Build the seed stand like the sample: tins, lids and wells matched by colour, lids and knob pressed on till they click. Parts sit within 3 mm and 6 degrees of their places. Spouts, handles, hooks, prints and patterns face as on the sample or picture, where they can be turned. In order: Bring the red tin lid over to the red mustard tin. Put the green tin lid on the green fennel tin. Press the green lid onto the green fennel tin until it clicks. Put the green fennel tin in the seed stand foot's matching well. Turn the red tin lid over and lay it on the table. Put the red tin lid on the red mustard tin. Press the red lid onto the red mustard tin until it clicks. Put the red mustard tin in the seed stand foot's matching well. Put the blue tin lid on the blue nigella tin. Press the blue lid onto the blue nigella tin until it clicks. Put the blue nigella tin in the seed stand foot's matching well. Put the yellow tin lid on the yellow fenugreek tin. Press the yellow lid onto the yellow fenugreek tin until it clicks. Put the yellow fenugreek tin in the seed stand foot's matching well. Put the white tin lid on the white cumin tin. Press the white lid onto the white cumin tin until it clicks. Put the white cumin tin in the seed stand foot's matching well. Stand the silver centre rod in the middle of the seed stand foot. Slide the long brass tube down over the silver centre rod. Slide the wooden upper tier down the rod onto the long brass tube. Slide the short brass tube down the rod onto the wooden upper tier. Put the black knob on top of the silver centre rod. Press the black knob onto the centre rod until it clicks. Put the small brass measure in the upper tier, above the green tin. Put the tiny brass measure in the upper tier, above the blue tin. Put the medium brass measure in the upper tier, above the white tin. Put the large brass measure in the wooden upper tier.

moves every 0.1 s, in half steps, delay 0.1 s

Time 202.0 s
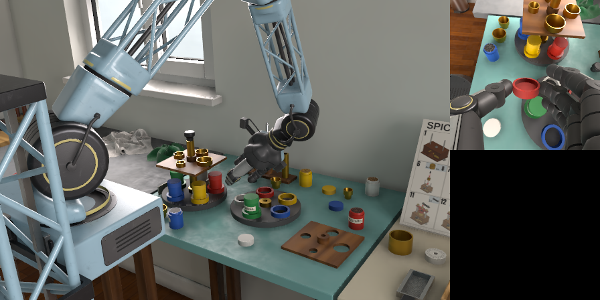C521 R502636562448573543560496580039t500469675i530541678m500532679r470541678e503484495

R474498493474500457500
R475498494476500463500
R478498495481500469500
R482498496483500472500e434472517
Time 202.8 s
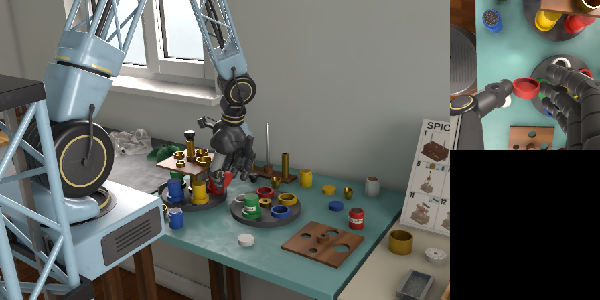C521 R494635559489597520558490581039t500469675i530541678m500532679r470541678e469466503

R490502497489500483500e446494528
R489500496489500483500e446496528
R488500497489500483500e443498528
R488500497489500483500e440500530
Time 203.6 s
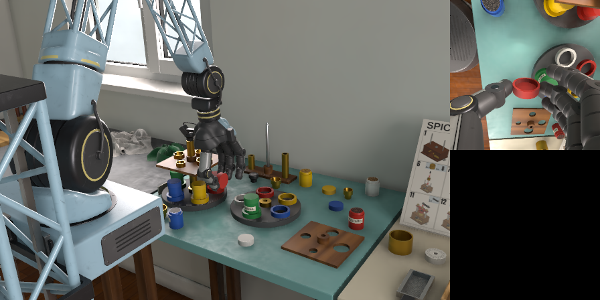C521 R491635558512599506556488582039t500469675i530541678m500532679r470541678e446465514

R488502497489500483500e429512533
R490502497489500483500e425514534
R489502496491500482500e422518534
R488502497491500482500e422520534
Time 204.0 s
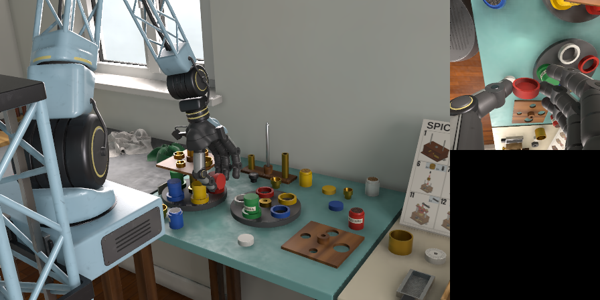C521 R489636557523597500554487583039t500469675i530541678m500532679r470541678e432467520

R488502497491500482500e421522532
R490502497491500482500e420526531
R490502497491502482500e421528529
R490502497491502482500e424530527
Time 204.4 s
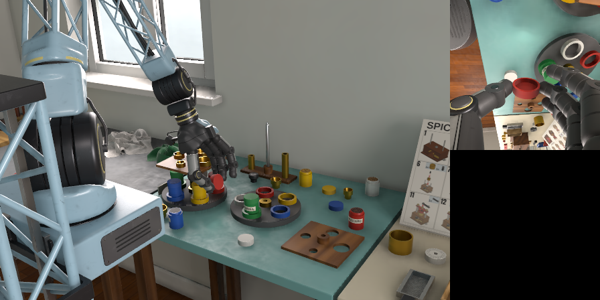C521 R487636556535594494553486584039t500469675i530541678m500532679r470541678e417471526

R489502499491500482500
R486510496488500479500e403550536
R482518496486500473500e384570543
R481524495485500468500e378584546
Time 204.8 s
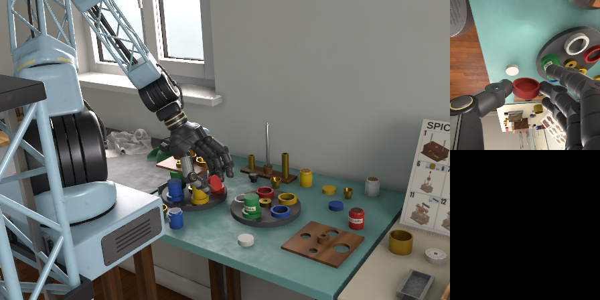C521 R484637555547587487551485584039t500469675i530541678m500532679r470541678e401478531

R483536495487500474500e399588547
R491554495492500483500e430586550
R499568498495500491500
R500572500
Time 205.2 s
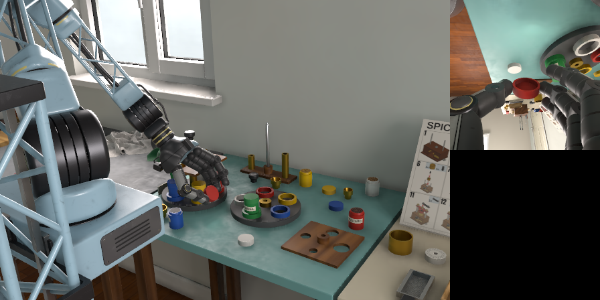C521 R482646555560578480549484586039t500469675i530541678m500532679r470541678e381494541

R499570498
R499568498
R500556500
R500540500
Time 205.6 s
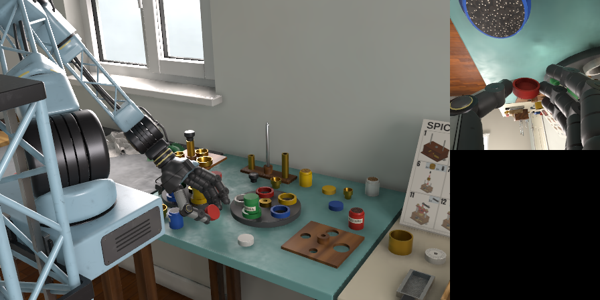C521 R482660555561577480549484586039t500469675i530541678m500532679r470541678e377510551

R500520497
hold
R500500500
hold
hold
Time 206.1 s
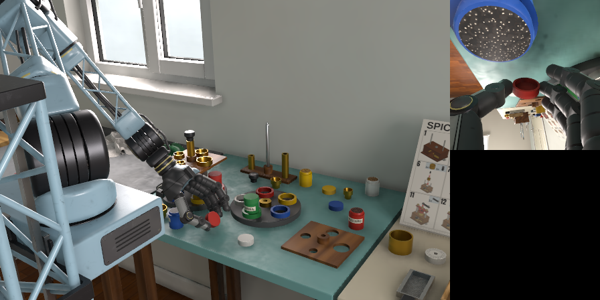C521 R482664555561577480549484586039t500469675i530541678m500532679r470541678e377515554

R500502500
R500506500
R500510500
R500510500
R500506500
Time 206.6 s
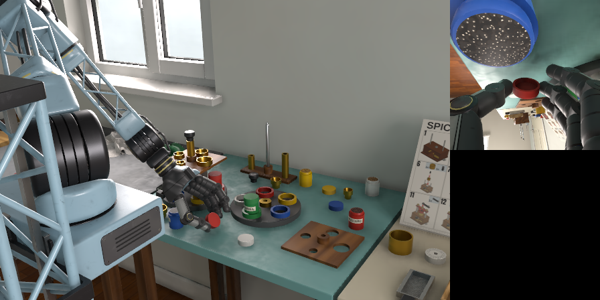C521 R482665555561577480549484586039t500469675i530541678m500532679r470541678e377516554

R500502500
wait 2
Rt500500501m500496499
Rt500500501m500499500
Rt500499500m500501500
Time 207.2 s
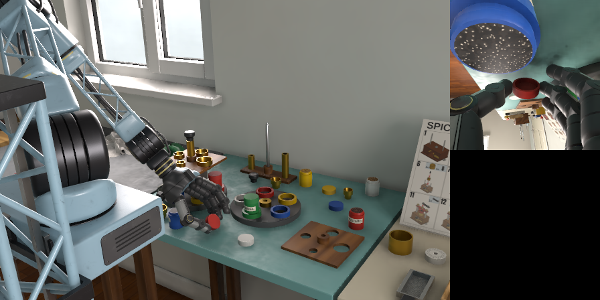C521 R482666555561577480549484586039t500469675i530541678m500532679r470541678e377517555

Ri500501500r500501500
Rt500500499i500502500m500501500r500502500
Rt500499499m500501500
R502494499t500496500i500505500m500504500r500505500
